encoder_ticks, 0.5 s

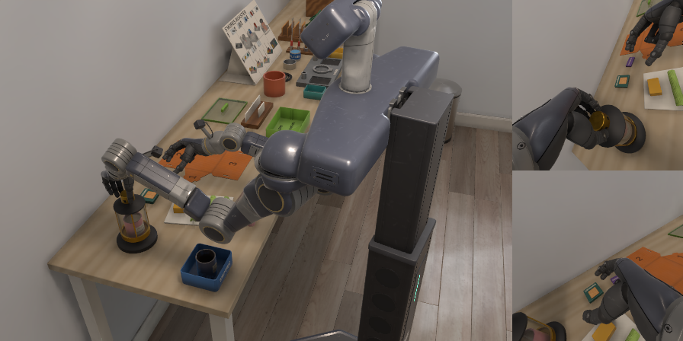R joints -3 23 -15 85 -1 -46 72, 640 -43 954, 44 66 -61, 83 -56 0, 73, tips 14 3 124, 24 90 126, 6 91 126, -10 40 66, -21 39 60. L joints -9 48 20 71 8 -88 -38, 632 161 976, 0 0 -100, -86 52 0, 35, tips 15 -22 124, 21 -72 126, 4 -71 126, -12 -63 122, -27 -65 109. Torso joints 627. Base. Camera -313 935 1882, 44 -68 -59, -85 -52 -4
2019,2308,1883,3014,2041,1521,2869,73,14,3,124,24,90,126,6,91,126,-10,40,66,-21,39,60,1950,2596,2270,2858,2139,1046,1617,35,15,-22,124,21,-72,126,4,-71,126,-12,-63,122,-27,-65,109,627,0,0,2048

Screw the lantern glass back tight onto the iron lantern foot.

2020,2307,1883,3015,2042,1521,2868,73,14,3,124,24,91,126,6,91,126,-10,40,66,-21,39,59,2083,2819,2190,2416,2342,893,1027,17,16,-29,123,21,-67,125,3,-69,125,-12,-64,122,-27,-66,109,627,0,0,2048
